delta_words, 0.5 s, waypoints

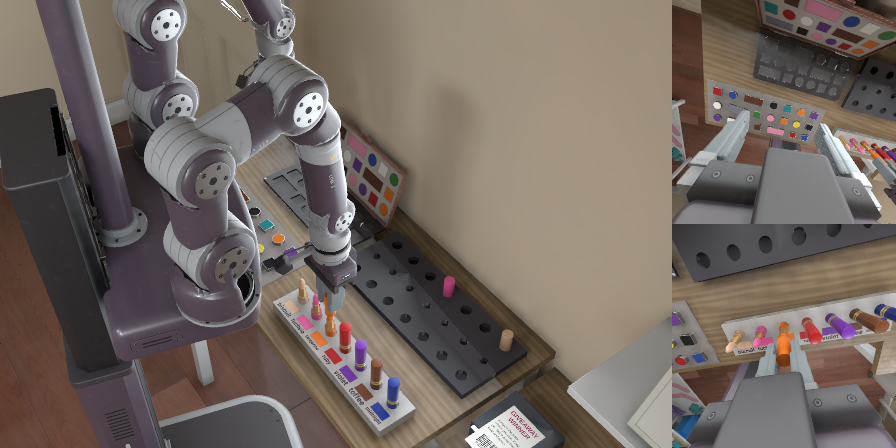R -18 1137 941, -1 100 -1, 57 0 -82, 20. L -118 1006 1310, 1 100 0, 64 0 -77, 94. Base. Camera 1260, 0 71 71, 100 1 0

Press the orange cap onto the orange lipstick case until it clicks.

R left 1 down 21 tipaway 0 close 20 L right 0 tipaway 0 B500500500
